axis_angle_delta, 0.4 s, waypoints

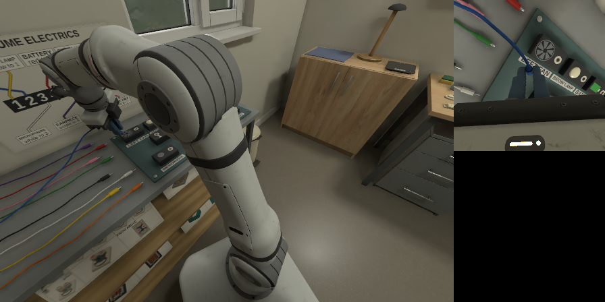R 559 267 895, 29 -3 -96, 87 -41 27, 11. Base. Camera -3 116 1245, 63 -29 -71, -42 -91 0

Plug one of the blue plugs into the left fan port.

position: 3.1 -2.5 -0.3; rotation: 0.81 -0.23 -0.53 22.0; gripper: 0.0
base: 0.0 0.0 0.0
